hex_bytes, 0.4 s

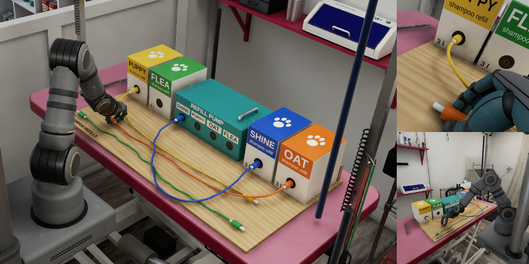R -215 1025 1595, -23 92 33, 73 -6 68, 17, tips 13 24 105, 17 53 106, 4 55 106. Base. Camera 1889, 4 55 83, 100 -7 0

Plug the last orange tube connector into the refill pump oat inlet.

8428167417F182285DD5C8008008008008008008017C0802800800800
